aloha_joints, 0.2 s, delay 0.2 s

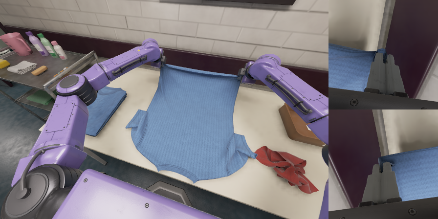R joints 94 34 92 68 -98 -68 -31, 767 -224 158, 71 0 -71, -71 -1 -71, 4. L joints 94 36 91 68 -96 -67 -33, 768 239 158, 70 0 -71, 71 0 70, 4. Torso joints 626. Base. Head 17 52. Camera 124 22 555, 59 18 -78, 29 -96 0
[1.639, 0.623, 1.594, 1.183, -1.684, -1.175, -0.568, 0.05, 1.633, 0.597, 1.603, 1.187, -1.708, -1.192, -0.535, 0.04, 0.626, 0.000, 0.000, 0.000, 0.299, 0.899]

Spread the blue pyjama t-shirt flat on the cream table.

[1.644, 0.636, 1.594, 1.206, -1.688, -1.181, -0.555, 0.00, 1.638, 0.609, 1.603, 1.209, -1.711, -1.198, -0.521, 0.00, 0.626, 0.051, 0.000, 0.000, 0.299, 0.899]
